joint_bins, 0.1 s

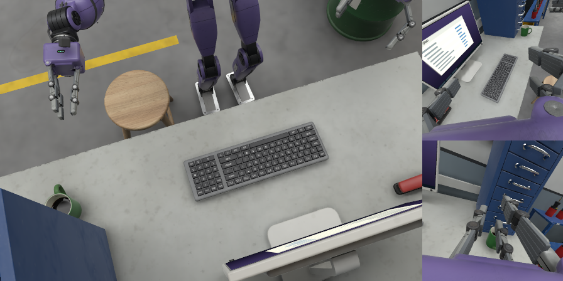R joints -7 28 56 126 66 -39 157, 418 -578 301, 98 -20 -4, -19 -98 12, 24. L joints 43 66 13 125 -80 71 -4, 508 149 423, 46 -76 -46, -84 -54 4, 128. Torso joints 497. Camera 914 -338 1240, -30 8 -95, 30 95 -1

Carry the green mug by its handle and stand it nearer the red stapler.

145 110 129 129 109 128 123 48 128 128 128 128 128 128 128 255 128
